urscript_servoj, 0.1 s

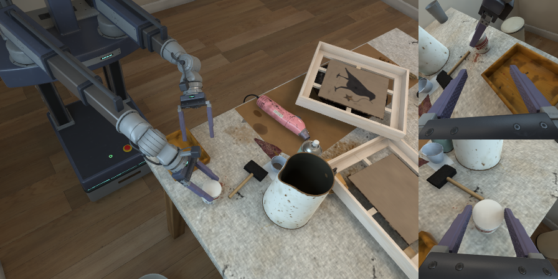R joints -13 152 139 27 -49 143, 860 99 65, 57 48 -67, 64 -77 0, 60. L joints 8 20 44 -140 44 -69, 694 158 98, 77 -34 -53, -54 -79 -29, 80. Torso joints 496. Camera 1154 -192 873, -45 39 -81, 57 82 8
servoj([-0.2263, 0.152, 0.139, 0.4664, -0.8484, 2.4900]) # right
rq_move(64) # right
servoj([0.1477, 0.020, 0.044, -2.4424, 0.7719, -1.2102]) # left
rq_move(0) # left
set_torso([0.496])

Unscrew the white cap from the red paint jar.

servoj([-0.2258, 0.152, 0.139, 0.4671, -0.8475, 2.4885]) # right
rq_move(99) # right
